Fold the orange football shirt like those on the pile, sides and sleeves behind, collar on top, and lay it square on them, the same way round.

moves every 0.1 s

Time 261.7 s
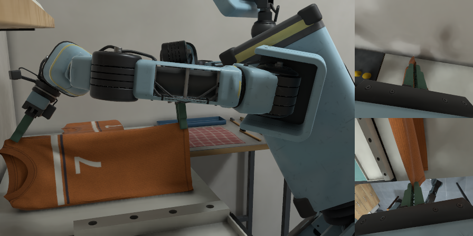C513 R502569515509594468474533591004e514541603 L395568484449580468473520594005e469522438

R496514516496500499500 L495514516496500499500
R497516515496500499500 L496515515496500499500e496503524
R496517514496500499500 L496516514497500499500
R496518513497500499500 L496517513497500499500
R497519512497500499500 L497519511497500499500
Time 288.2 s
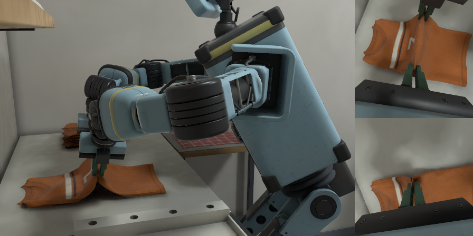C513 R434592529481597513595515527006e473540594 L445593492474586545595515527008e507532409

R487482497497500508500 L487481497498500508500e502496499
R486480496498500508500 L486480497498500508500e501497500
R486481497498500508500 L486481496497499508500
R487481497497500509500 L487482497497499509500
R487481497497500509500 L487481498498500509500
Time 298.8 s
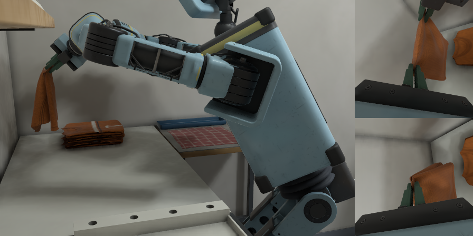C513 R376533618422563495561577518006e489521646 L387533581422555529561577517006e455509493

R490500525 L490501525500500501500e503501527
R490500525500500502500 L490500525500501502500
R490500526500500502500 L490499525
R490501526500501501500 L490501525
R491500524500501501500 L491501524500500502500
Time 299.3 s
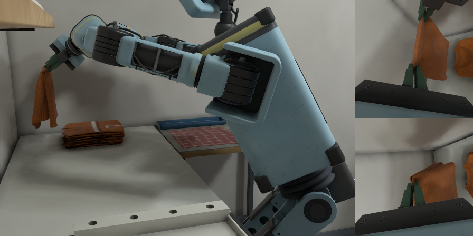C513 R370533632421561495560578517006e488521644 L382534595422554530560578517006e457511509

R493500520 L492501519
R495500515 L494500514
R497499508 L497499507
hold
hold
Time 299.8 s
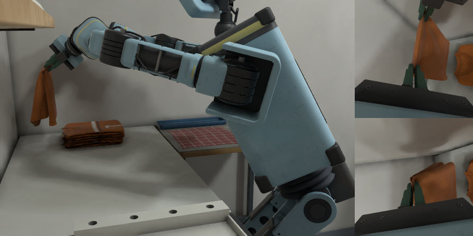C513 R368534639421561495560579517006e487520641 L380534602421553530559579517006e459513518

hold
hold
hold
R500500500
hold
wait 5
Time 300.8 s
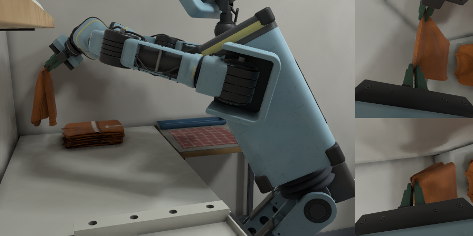C513 R368534638421561496560579517006e487520641 L379534601421553530559579517006e459513518

Re502496502
hold
Re502492502
R500501500
Re502492502
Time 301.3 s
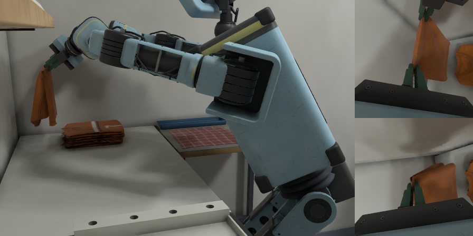C513 R368533638421561496559579517006e487517641 L379534601421553530559579517006e459513518

Re502491501 Le501499500
R500499501
Re501493499
hold
R500500500e501494499
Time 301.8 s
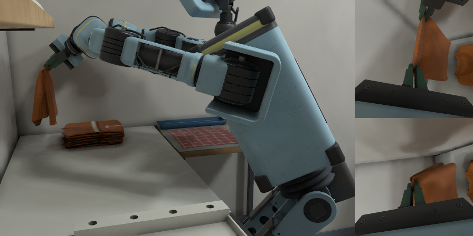C513 R368533638420560496559579517006e488513641 L380533601421553530559579517006e459511518

hold
hold
hold
hold
hold
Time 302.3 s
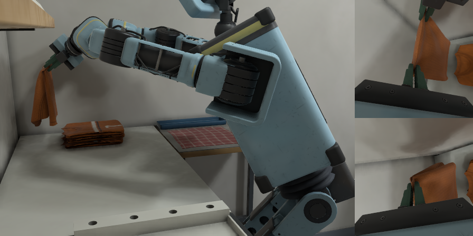C513 R368533638421561496559579517006e488512641 L380534601421553530559579517006e459512518

hold
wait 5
R500504500 L500503500
R501508499 L501507499
R502512498 L501512498
R502514498499500500500 L502515497
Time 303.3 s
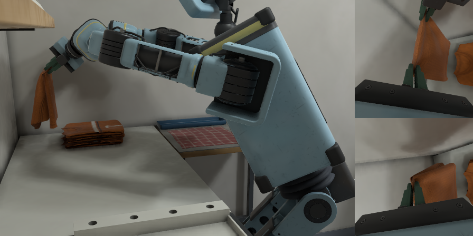C513 R369537638421561496559579517006e489513643 L380537601421553530559579517006e459513517

R503517498 L503516498
R503517499 L504516499499500500500
R504516500 L504516500
R506516501 L505516501
R508515503 L507515502
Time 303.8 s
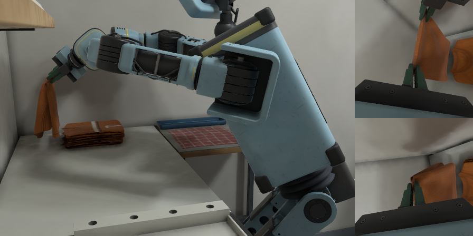C513 R371545638421561496559579517006e491515649 L382546600421553529559579516006e457517515

R510513503 L510513503
R513509503 L513509504
R515506504 L515506505
R516504505 L516504505
R516504505 L516503505
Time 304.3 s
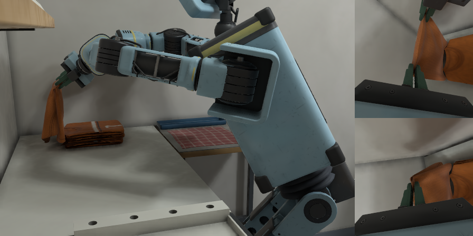C513 R377550640420560496559579517006e497513658 L389550603421553529559579517006e457518514

R516503504499500500500 L515503505e501496500
R516505504e512492513 L515504505e501496500
R515506504 L516506504
R515506504 L515507504
R515508504 L514508504
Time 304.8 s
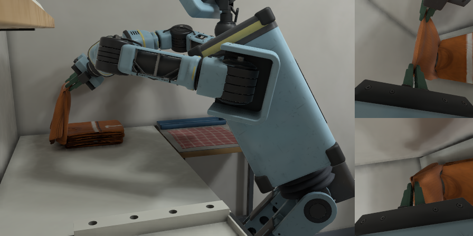C513 R386553642420560496559579516006e504510665 L397553605421553529559579517006e457518514

R514508504 L514508505
R514509504 L515509505
R514509504 L514509504
R514509504 L513509503
R513509503 L513509504
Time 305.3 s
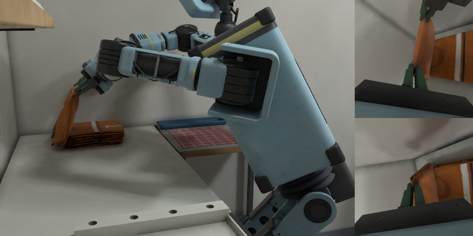C513 R393558644420560496559579516006e510510671 L405558607421553529559579516006e457519515

R510507503 L511508503
R507505502500499499500 L508505502
R504503501
L501501500
hold
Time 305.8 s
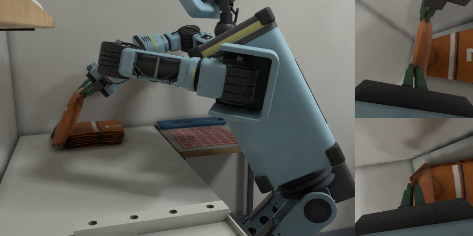C513 R397560645421561495560579517006e512511673 L408560608421553529559579517006e457521516

L500500500
hold
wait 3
R500500500500500501500e502508504
Re500519507 Le500497500
R500500500e501521507
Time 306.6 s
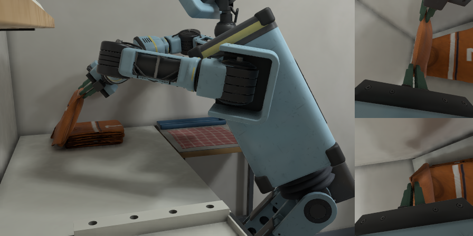C513 R397560645421561495559579517006e512514674 L408560608420553529559579517006e457520516

Re500521506
Re500523505 Le500501500
Re500523504
Re500523503
R499499499e499523501
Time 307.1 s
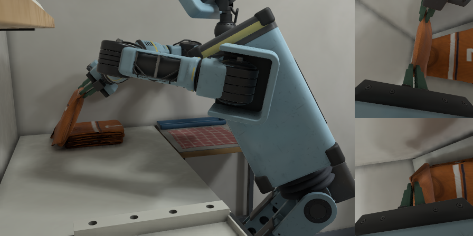C513 R397560645421561495559579517006e513526677 L408560608421553529559579516006e457520516

Re499523500
R499499500500500501500e498523499
R500500500e499523499
Re499522498
Re498522496
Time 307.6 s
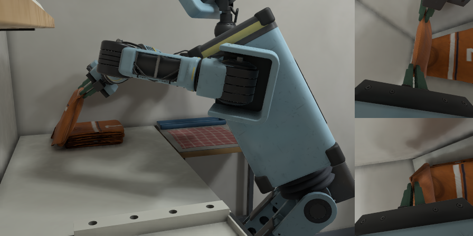C513 R397560645421561495559579517006e512538676 L408560608421553529559579516006e457520516

R499499499e497523494
Re497523493
Re496523492
Re496522491
R500499500501500501500e496522490
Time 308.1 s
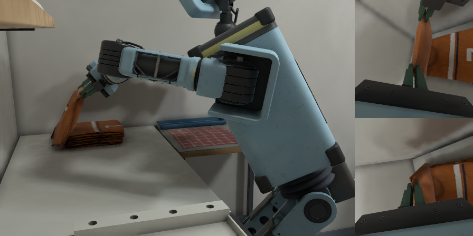C513 R397560645421561495559579516006e510550672 L408560608421553529559579516006e457520516

Re495522488
R499500499e495522486
R499499499e494520485
Re496514489
hold
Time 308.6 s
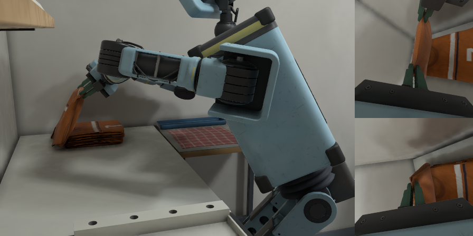C513 R397560645421561495559579517006e508561666 L408560608421553529559579516006e457520516

R500499500
hold
hold
R500500500
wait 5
R503502501 L503502501
R507505502 L506504502
R510507503 L510507503
